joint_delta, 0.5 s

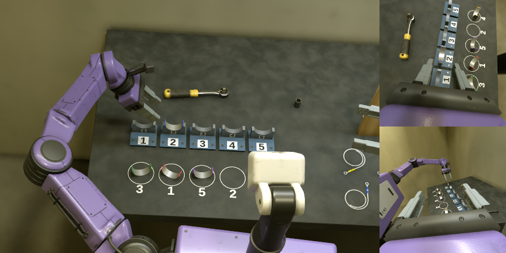R joints 141 88 50 110 155 72 -97, 455 -240 308, 16 98 -7, 99 -16 2, 94. L joints 120 55 51 78 125 83 -103, 578 275 120, 5 -63 -78, -100 -9 0, 48. Torso joints 654. Camera -486 159 1516, 59 1 -81, 10 -99 6

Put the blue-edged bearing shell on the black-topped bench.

R500500500500500500499500 L472484502499503468507500
